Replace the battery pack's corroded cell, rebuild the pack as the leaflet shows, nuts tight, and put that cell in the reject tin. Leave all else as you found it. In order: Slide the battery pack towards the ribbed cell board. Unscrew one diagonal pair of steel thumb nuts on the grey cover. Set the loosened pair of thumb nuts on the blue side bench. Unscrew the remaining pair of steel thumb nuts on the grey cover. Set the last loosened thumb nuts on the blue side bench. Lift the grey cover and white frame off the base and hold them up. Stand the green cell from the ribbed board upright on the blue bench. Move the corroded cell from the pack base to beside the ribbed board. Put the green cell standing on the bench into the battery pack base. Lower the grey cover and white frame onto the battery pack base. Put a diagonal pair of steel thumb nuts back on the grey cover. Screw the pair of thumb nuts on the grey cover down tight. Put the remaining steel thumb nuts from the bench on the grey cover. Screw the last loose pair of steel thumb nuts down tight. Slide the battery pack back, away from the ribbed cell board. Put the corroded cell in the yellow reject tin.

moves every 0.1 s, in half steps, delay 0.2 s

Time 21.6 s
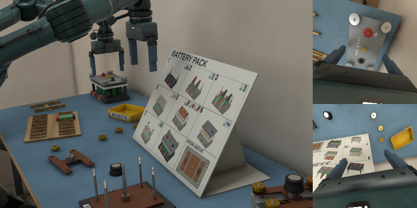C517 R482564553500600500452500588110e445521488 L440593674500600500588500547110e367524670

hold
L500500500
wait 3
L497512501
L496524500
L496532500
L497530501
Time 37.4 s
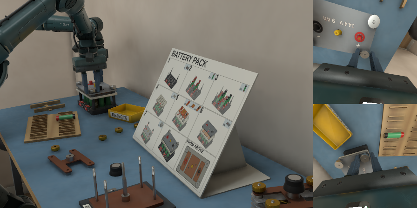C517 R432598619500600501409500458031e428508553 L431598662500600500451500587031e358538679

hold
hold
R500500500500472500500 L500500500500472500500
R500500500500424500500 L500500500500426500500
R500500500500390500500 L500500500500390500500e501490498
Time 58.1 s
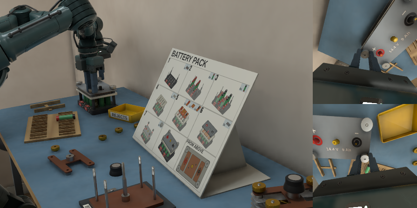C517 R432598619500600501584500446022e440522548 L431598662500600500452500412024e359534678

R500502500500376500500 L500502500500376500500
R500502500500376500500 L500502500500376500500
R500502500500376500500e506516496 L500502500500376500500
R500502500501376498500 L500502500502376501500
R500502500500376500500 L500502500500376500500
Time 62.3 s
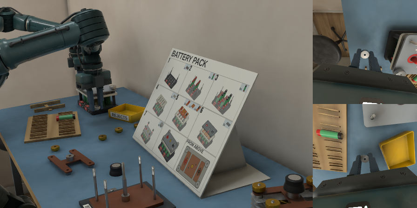C517 R438611598500600500591500542022e450532529 L411610677500600500509500400024e339538686

R500526500500534500500 L500526500500534500500
R501520498 L500520500
R500510500 L500512500500502500500
R500502500501500498500
hold
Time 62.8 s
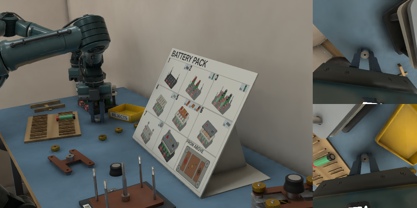C517 R438619598500600500600500505022e450535530 L411619677500600500472500404024e340541686

hold
R500502500499500502511 L500500500500500500510
hold
hold
hold
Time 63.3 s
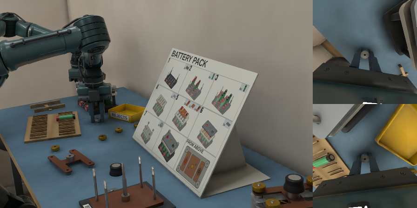C517 R437619598500600500600500505031e450535530 L411619677500600500472500404029e340541686

R500498500500502500500 L500498500500502500500
R500490500500516500500 L500490500500514500500
R500476500500534500500 L500478500500532500500
R500454500500560500500 L500460500500560500500
R500436500500584500500 L500446500500584500500
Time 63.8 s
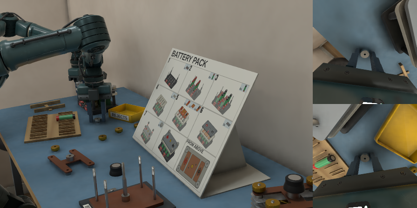C517 R438617598500600500600500493033e450533530 L411617677500600500461500408034e340540686

R502424501500600500500e488446492 L500436500500600500500
R500424500498604499500e484440492 L500434500500604500500
R501426503498606499500 L500432500500604500500
R501430507500608500497 L500434500500606500500e495476497
R506442520500606500500 L501440494499606502500
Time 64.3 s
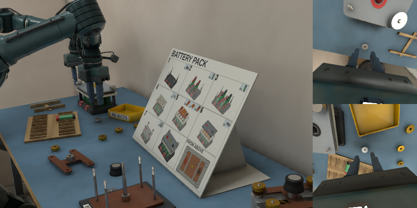C517 R438600598500600500567500426033e448523528 L411603676500600500408500460034e338537686

R512460535500606500500 L502448486499606502497
R519480549500606500500 L505466471500606500500
R525492560500606500500 L504480458500606500500
R524498567500606500500 L505492447500606500500e516492494
R524500567500606500500 L507498443500604500500
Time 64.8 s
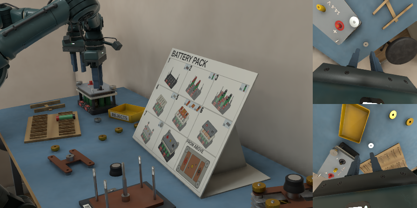C517 R441589608500600501468501405030e441514536 L412589671500600500420500560031e338533686

R526500567500606500500 L508500442500604500500
R525500565500602500500 L507500443500602500500
R521504559501592498500 L507504448499592502500
R517508548501578498500 L505508456499576502500e520502494
R511516529501546498500 L503516475500544500500e513500495
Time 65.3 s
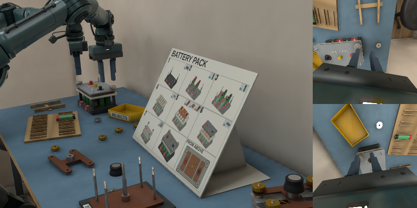C517 R448589625500600500405500468030e434517553 L413589656500600500498500600031e344532684

R506522511500518500500 L501522489500518500500
R501516503500504500500
R502506501 L500506500
hold
hold
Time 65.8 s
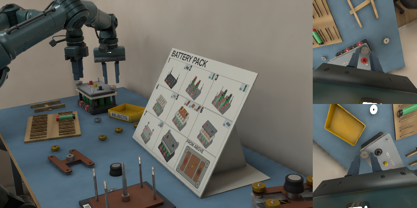C517 R449593629500600500401500489030e432521558 L414593653499600500519500598031e346533683

hold
R502512501 L500512500498500499500
R503522499 L500524500
R503528499 L499530502
R501524498500500500470 L500524500501500498470
L500512500
R499504502 L500504500
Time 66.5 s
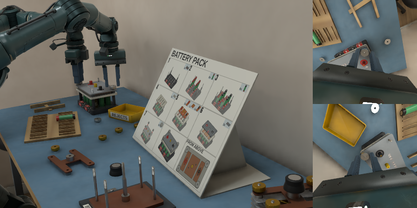C517 R450597629500600500401500489030e433523558 L414597653500600500519500598030e346535684

hold
L499502502499492502500
L499502502499450502500
R500502500500492500500 L501502503500406500500
R500502500500450500500 L501502503500380500500e501492498
